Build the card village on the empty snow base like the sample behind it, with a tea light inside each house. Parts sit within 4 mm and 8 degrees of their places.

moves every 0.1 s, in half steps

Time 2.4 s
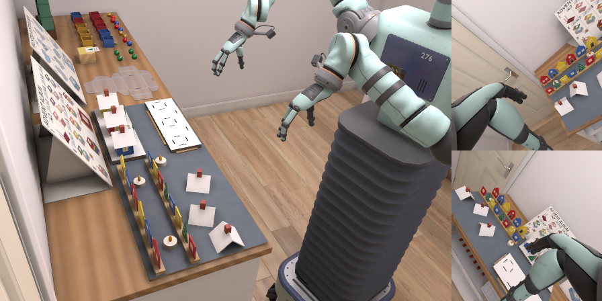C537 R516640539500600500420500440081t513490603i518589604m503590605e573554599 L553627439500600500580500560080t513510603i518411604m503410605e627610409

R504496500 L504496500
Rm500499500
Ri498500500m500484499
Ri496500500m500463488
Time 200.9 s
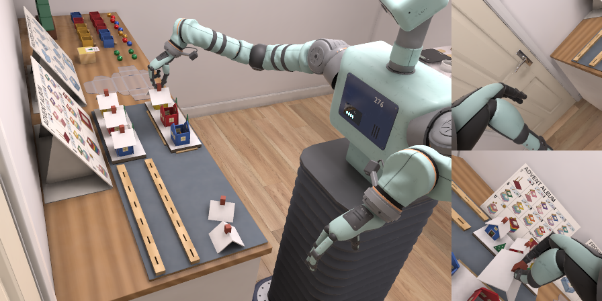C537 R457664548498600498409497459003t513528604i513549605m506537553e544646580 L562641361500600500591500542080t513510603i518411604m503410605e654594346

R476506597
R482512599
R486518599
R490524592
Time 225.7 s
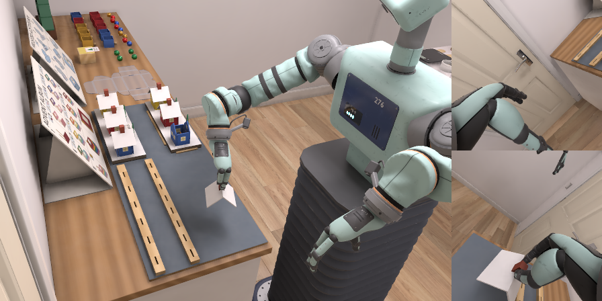C537 R513672438499600500511500401003t513528604i513550605m506537555e524659525 L562641361500600500591500542080t513510603i518411604m503410605e654594346

R468466587500536498500m500501498e499486578
R466470589500536498500e503486578
R466476591500536500500e509486580
R466482591500536500500e515486579
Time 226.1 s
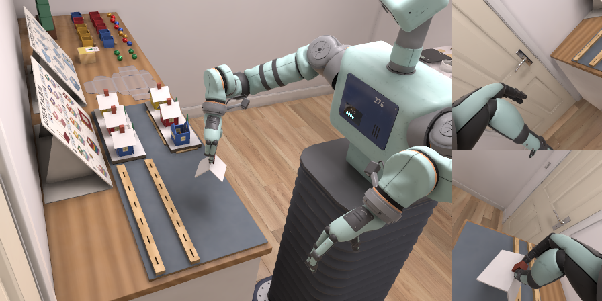C537 R505666460499600499479498402003t513528604i513550605m506538553e525657543 L562641361500600500591500542080t513510603i518411604m503410605e654594346

R466484591500536500500e519484577
R466488593502536500500e525484575
R466490593502536500500e529484571
R466492591500536500500e533486567
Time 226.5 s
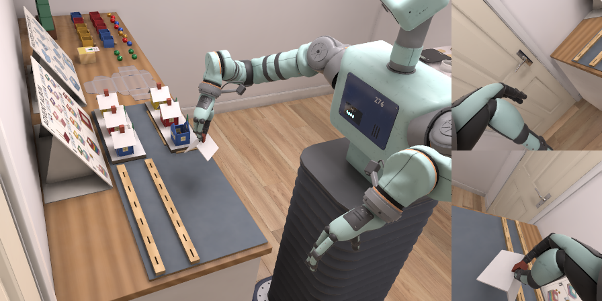C537 R498664478499600499456499410003t513528604i513550605m506538553e531653560 L562641361500600500591500542080t513510603i518411604m503410605e654594346

R466496591500536500500e535488564
R464500591502536502500e538488558
R464502591502536502500e540490552
R466504591500536500500e540494546
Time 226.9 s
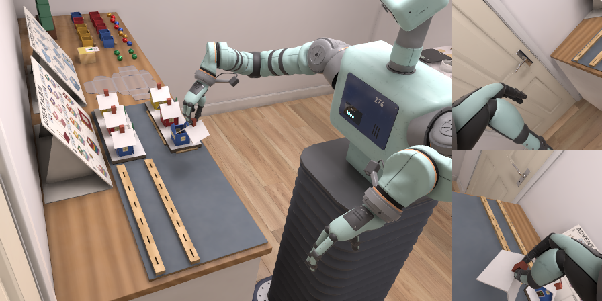C537 R489664500498600499431498428003t513528604i513550605m506538553e539651573 L562641361500600500591500542080t513510603i518411604m503410605e654594346

R466508591500536500500e540498540
R466514589502536500500e539502532
R466518589502536502500e539506526
R471528581502532502500e537514520
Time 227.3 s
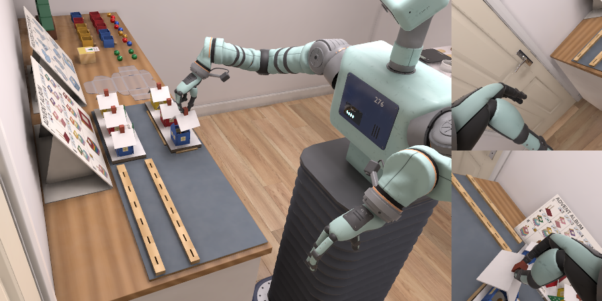C537 R482668520498600499414498449003t513528604i513550605m506538553e548651581 L562641361500600500591500542080t513510603i518411604m503410605e654594346

R475536571500524500500e534520511
R482542551500516500500e526526501
R489544530502508500500
R495536512
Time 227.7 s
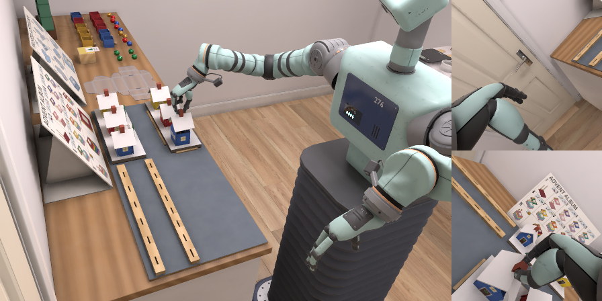C537 R478677529498600499409498458003t513528604i513550605m506538553e555656582 L562641361500600500591500542080t513510603i518411604m503410605e654594346

R500524502
R502510500
hold
hold
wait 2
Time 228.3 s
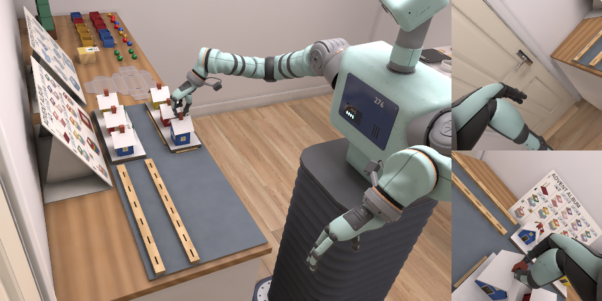C537 R478680529498600500409498458003t513528604i513550605m506538553e556658582 L562641361500600500591500542080t513510603i518411604m503410605e654594346

R502496498
hold
hold
R504498500
hold
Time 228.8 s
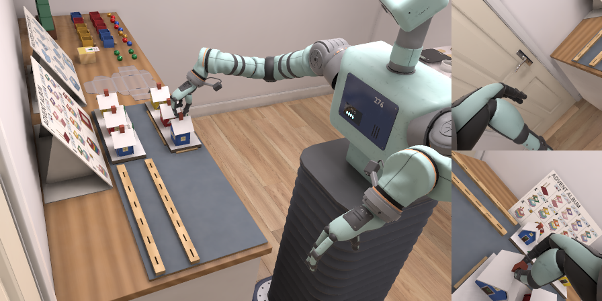C537 R478680529498600500409498458003t513528604i513550605m506538553e556658582 L562641361500600500591500542080t513510603i518411604m503410605e654594346

hold
R502500498498504502500
R502506498498506504500
R502508500
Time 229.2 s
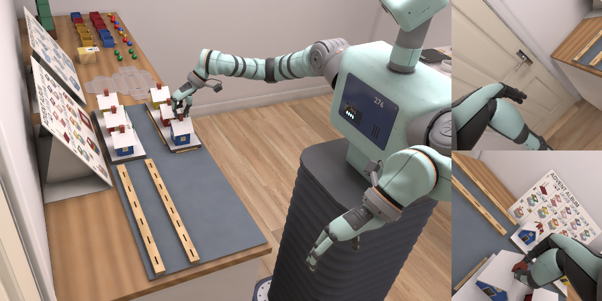C537 R478681529497600499409497460003t513528604i513550605m506538553e557659581 L562641361500600500591500542080t513510603i518411604m503410605e654594346

R502508500
R502506500
R502504500
hold
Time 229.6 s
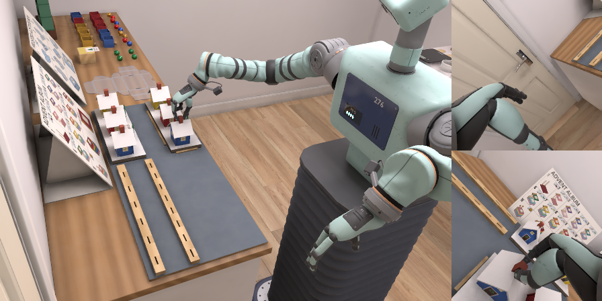C537 R478682529496600499408496460003t513528604i513550605m506538553e557660581 L562641361500600500591500542080t513510603i518411604m503410605e654594346

hold
R502498502
hold
R502498500
Rt501505499i501495498
Rt501500500i500499500
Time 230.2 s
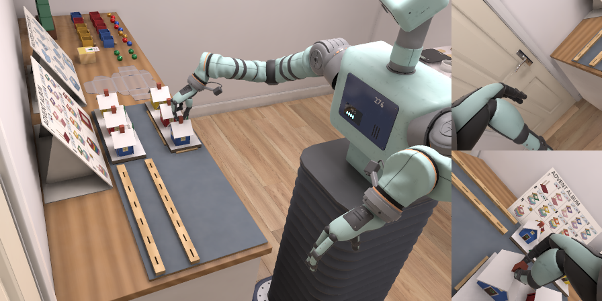C537 R478683529496600499408496460005t513527604i513551605m506538553e557660581 L562641361500600500591500542080t513510603i518411604m503410605e654594346

Rt500499500i500501500
Rt500499500i500502500
Rt500498500i500502500
Rt500497500i500503500
R502488500t500491500i500509500m500498503
R502476500t500486500i500514500m500499503
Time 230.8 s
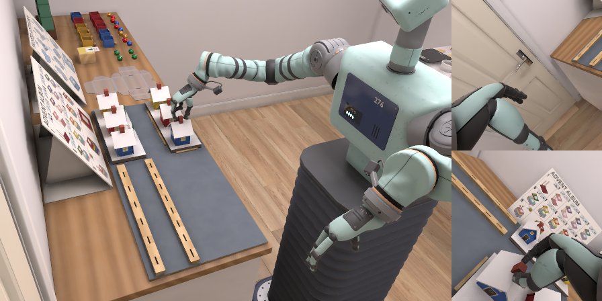C537 R478681529496600499408496460014t513521604i513557605m506537554e557660581 L562641361500600500591500542080t513510603i518411604m503410605e654594346

R502460500t500485500i500515500m500498506
R502442500m500500505
R504424496500498498500m500500505e474456511
R511408488500498496500m500501504e466444511
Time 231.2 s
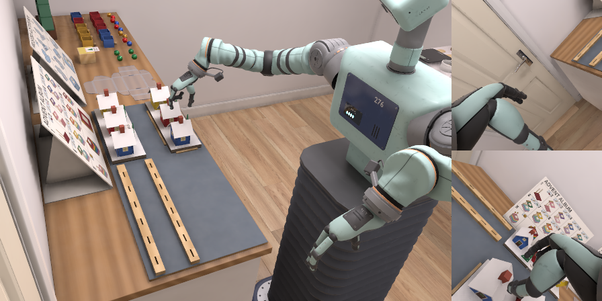C537 R478668528497600499409497459032t513509604i513570605m506536560e553653583 L562641361500600500591500542080t513510603i518411604m503410605e654594346

R517410479
R526426465500500498500
R532448457500500496500
R532472459
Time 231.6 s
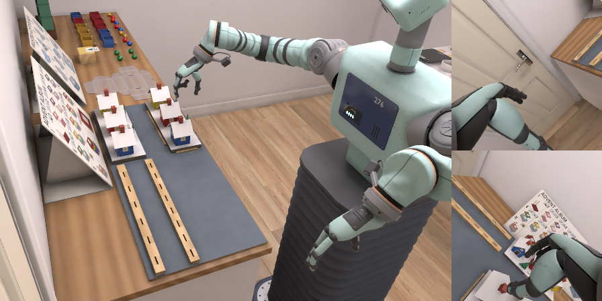C537 R484654520499600500409499459033t513508604i513570605m506537562e546639585 L562641361500600500591500542080t513510603i518411604m503410605e654594346

R525490469
R515504481
R506508490
hold
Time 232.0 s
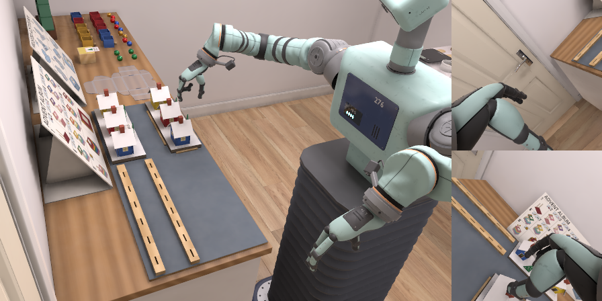C537 R486655516500600500409500459033t513508604i513570605m506537562e545638584 L562641361500600500591500542080t513510603i518411604m503410605e654594346

hold
hold
hold
hold
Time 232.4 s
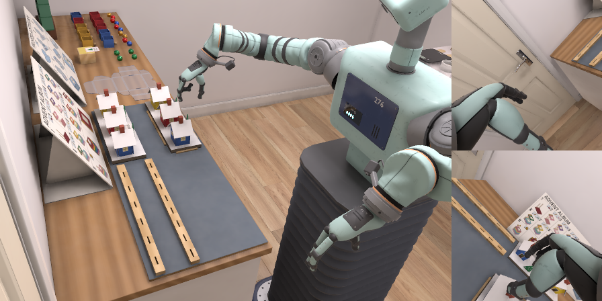C537 R486655516500600499409500459033t513508604i513570605m506537562e545638584 L562641361500600500591500542080t513510603i518411604m503410605e654594346

hold
hold
hold
hold
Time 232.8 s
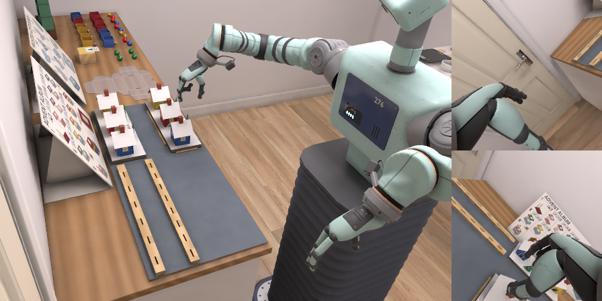C537 R486655516500600499409500459033t513508604i513570605m506537562e545638584 L562641361500600500591500542080t513510603i518411604m503410605e654594346

done
